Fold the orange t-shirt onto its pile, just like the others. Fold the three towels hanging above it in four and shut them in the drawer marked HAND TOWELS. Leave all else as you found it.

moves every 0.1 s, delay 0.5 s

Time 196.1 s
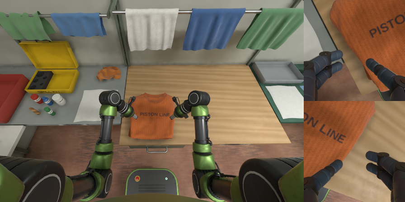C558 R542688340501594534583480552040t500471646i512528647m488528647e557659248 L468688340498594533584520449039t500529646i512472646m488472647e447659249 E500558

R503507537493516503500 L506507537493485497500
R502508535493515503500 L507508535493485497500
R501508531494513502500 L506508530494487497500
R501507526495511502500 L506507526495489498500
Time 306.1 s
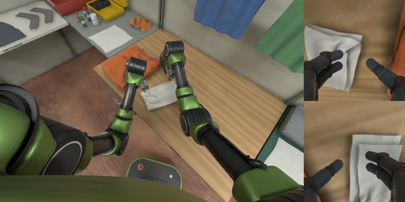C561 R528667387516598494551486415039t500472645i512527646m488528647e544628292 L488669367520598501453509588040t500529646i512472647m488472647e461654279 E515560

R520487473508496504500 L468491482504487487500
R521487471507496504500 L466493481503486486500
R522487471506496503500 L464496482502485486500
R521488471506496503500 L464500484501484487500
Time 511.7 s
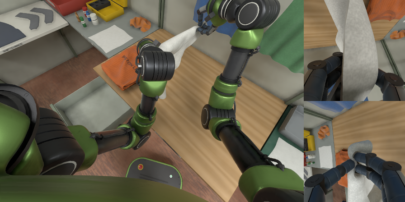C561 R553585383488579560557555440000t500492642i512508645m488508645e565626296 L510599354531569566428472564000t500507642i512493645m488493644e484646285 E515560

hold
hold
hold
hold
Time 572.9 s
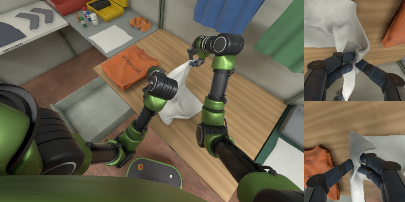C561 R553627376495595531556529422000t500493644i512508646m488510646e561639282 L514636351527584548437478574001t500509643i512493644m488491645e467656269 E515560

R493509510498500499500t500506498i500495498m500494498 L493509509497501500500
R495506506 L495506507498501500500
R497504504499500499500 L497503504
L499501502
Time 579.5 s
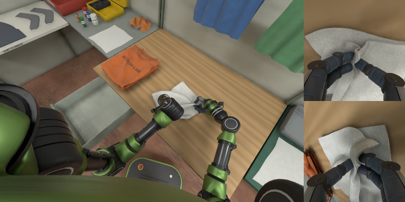C561 R569681342468573560527568432000t500492644i512508646m488509646e555658219 L523682333513598517456490589000t500509643i512492645m488491645e458658259 E515560

Rt500494501i500505501m500504500 L500500495t500494498i500505498m500506498
R500498498t500493501i500506501m500505500 L501500495t500503501i500497500m500499500
Rt500491501i500508501m500507500 L501500496t500508502i500493501m500494501
R500499498t500495500i500505500m500504500 L501500496t500509503i500492501m500493501
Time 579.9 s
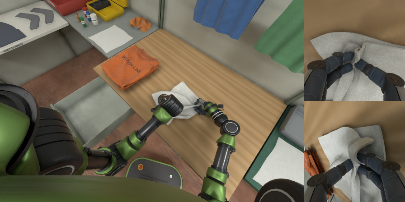C561 R569683341467570563526571435000t500492645i512508646m488509646e554658217 L523684332513599508458498591000t500509642i512492645m488491645e460658261 E515560

Rt500495500i500506500m500505500 L501500496t500511502i500489501m500491501
R500499498t500497500m500504500 L501500496i500493500
R500498498500500499500t500495500i500506500m500505500 L501499496t500506500i500494500m500495500
R500498498499500499500i500504500 L501499496i500495500m500496500
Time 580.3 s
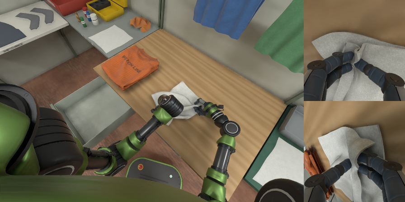C561 R569683341466569564526572435007t500487645i512511646m488512646e554658217 L523685331513599506458500591002t500509643i512491646m488490646e460658260 E515560

R500497497498500499500t500495500i500505500m500505500 L501499495t500504500i500493501m500495500
R500497496498500499500 L501500495t500504500i500493501
R501497496498500499500t500495500i500505500m500505500 L501500496t500505500i500494500m500495500
R502497495498500499500 L501500496i500495500m500496500
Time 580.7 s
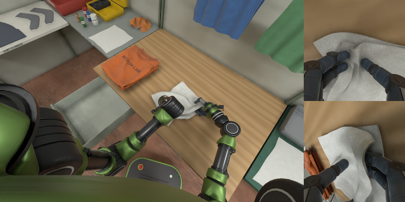C561 R569683340466569564526572435019t500481646i512517647m488517646e554658216 L523685330513599506458500591020t500519645i512483646m488482647e459658260 E515560

R502496494498500499500 L501499496t500505500i500493500m500495500
R502495493498500499500i500501500 L501499496i500493500m500496500
R502495493498500499500 L501499496t500505500i500491500m500495500
R503495492498499499500 L501500496i500492500m500496500
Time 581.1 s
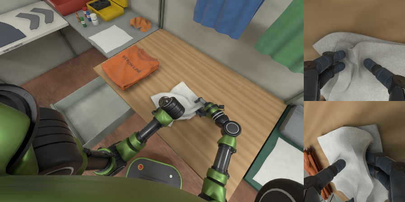C561 R570682339467571562527570434030t500476646i512523647m488523646e553658216 L524685328513599506458500591032t500525645i512476647m488476647e459658260 E515560

R503495491498499499500 L502500495t500505500i500491500m500494500
R503494490498500499500 Lt500504500i500493500
R504494490497500499500 L501499496t500506500i500492500m500494500
R504493490 L501499496t500504500
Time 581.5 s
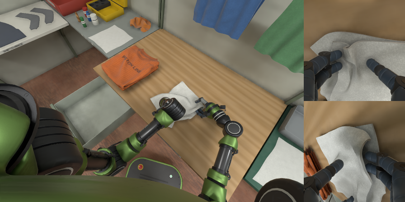C561 R571681338468573561527568432037t500472646i512527647m488526646e553658216 L524685327513599506458500591043t500530645i512470646m488471647e459658259 E515560

R503493492498500499500 L500498496
R502494494498500499500 L499496497500500499500i500498500
R502492495497500498500 L498491497i500500501
R502489494496500498500 L497487497501500498500i500504500
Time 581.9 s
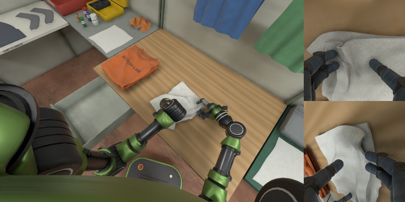C561 R572679335469575559529566431037t500472646i512527647m488526646e552658215 L525685326513599506458500591055t500535645i512461646m488466647e459658259 E515560

R503486492495500498500 L496483497501500498500i500505500
R503483490495499497500 L495480496502500497500
R504482490494499497500 L495479495501500497500
R504482490494499497500 L495478495501500497500
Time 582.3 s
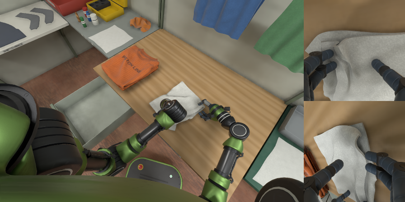C561 R573677332469577556529564429037t500472646i512527647m488526646e552657214 L525685325513599506458500591063t500539645i512456646m488462647e459658259 E515560

R504482490494500497500 L495479495501500497500i500501500
R504482489494500497500 L495479496502500497500
R503484490494500497500 L495481496502500497500
R503486491495500498500 L496483496
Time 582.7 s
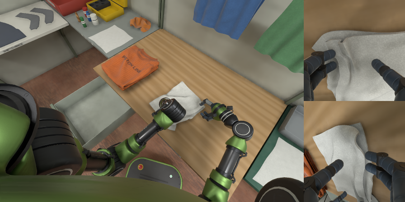C561 R574673329471580552531559426037t500472646i512527647m488526646e552658215 L524679324515599507458500591061t500539645i512460646m488462647e458658258 E515560

R502490494496500499500 L497487497501500498500
R501493496 L498491498
R500496498499499499500
hold
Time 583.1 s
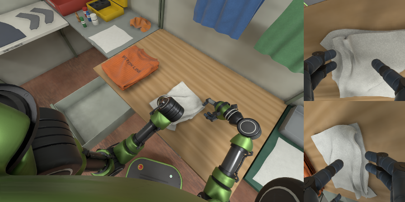C561 R576667326474585546533553422037t500472646i512527647m488526646e553658218 L523672322519598509458500591060t500539645i512461647m488462647e457658258 E515560

L499499499
hold
hold
R500497499 L499497499
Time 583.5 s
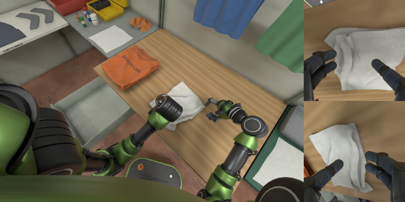C561 R577663324476588542534548419037t500472646i512527647m488526646e554658220 L522667322522597511458500591060t500539645i512461647m488462647e457658258 E515560

R500490499e500491501 L499490499e500491500
R500481499e500482500 L500482499e500482500
R499475499e500475500 L500476499e500475500
R499476499e500474499 L500476499e500474500
R499481499e500480500 L499481499e500480500
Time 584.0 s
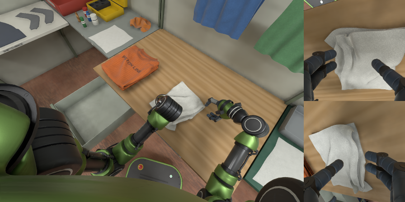C561 R577663323476588541535547419037t500472646i512527647m488526646e555658220 L522666322522597510458500591060t500539645i512461647m488462647e457658258 E515560

hold
hold
hold
hold
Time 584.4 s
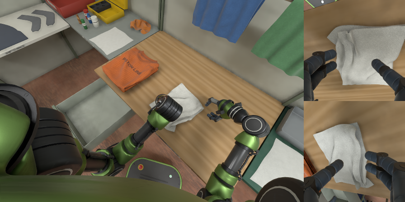C561 R577662323476588541535547419037t500472646i512527647m488526646e555659220 L522666321522597511458500591060t500539645i512461647m488462647e457659258 E515560

hold
B500502496
B500508486
B501515474
B502523462
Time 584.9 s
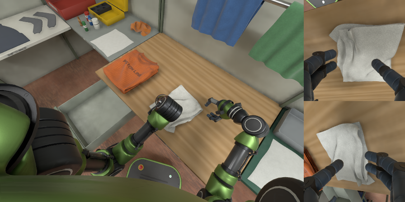C561 R577663323476588541535547419037t500472646i512527647m488526646e555658220 L522666321522597510458500591060t500539645i512461647m488462647e457658258 E515560

B503529451
B503534441
B504538433
B504541428
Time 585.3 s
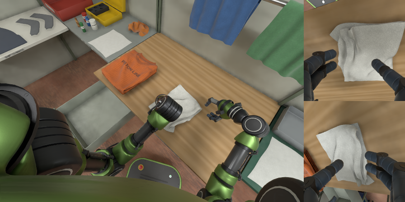C560 R577663323476588541535547419037t500472646i512527647m488526646e554658221 L521666322522597511458500591060t500539645i512461647m488462647e456658257 E515560

B505543424
B505544423
B505544424
B504542427
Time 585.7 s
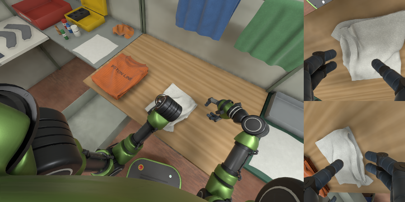C561 R577663323476588541535547419037t500472646i512527647m488526646e557658221 L522666322522597510458500591060t500539645i512461647m488462647e458658256 E515560

B504539432
B504534439
B503529448
B502523459
